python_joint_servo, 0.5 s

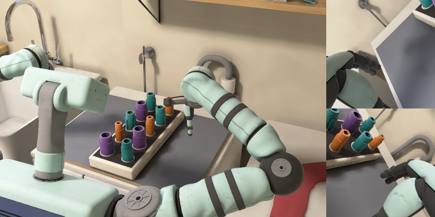R joints 118 95 -58 122 128 -95 69, 499 -221 1014, 0 0 -100, 94 34 0, 81, tips 13 -10 103, 18 89 104, 3 89 105. L joints 115 88 -52 124 127 -114 102, 501 219 1013, 1 0 -100, -100 0 -1, 81, tips 13 10 103, 18 -89 104, 3 -89 105. Torso joints 83. Base. Camera -369 -474 1591, 81 31 -50, 36 -93 -1
right.servo_j([2.052, 1.652, -1.007, 2.133, 2.227, -1.652, 1.210])
right.gripper.move(0.081)
right.move_thumb(0.013, -0.010, 0.103)
right.move_index(0.018, 0.089, 0.104)
right.move_middle(0.003, 0.089, 0.105)
left.servo_j([2.010, 1.540, -0.906, 2.171, 2.217, -1.990, 1.788])
left.gripper.move(0.081)
left.move_thumb(0.013, 0.010, 0.103)
left.move_index(0.018, -0.089, 0.104)
left.move_middle(0.003, -0.089, 0.105)
torso.move(0.083)
base.move(0.000, 0.000, 0.000)

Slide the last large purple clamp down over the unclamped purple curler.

finish()
